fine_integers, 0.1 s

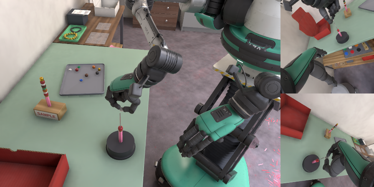R 536 -163 172, 0 0 -100, 32 -95 0, 2, tips 17 34 106, 18 57 108, 7 45 64, -10 42 58, -22 41 52. L 437 52 147, 1 -1 -100, -86 51 -1, 96, tips 15 12 123, 21 -106 124, 4 -106 125, -13 -107 122, -28 -104 102. Camera 829 191 617, -55 -54 -64, -72 69 5
53619,-16291,17159,-30986,-5095,57,211,1746,3401,10616,1840,5744,10782,665,4481,6394,-976,4167,5750,-2154,4084,5234,43739,5191,14676,-15597,27252,-154,9600,1508,1199,12309,2107,-10567,12423,400,-10622,12529,-1251,-10689,12155,-2811,-10440,10220

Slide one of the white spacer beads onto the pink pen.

53863,-16364,16821,-30802,-5067,-260,57,1820,3733,10408,1911,5355,10569,666,4490,6397,-992,4110,5793,-2126,4084,5231,43731,5199,14658,-15603,27252,-151,9600,1508,1199,12309,2107,-10567,12423,400,-10622,12529,-1251,-10689,12155,-2811,-10440,10220
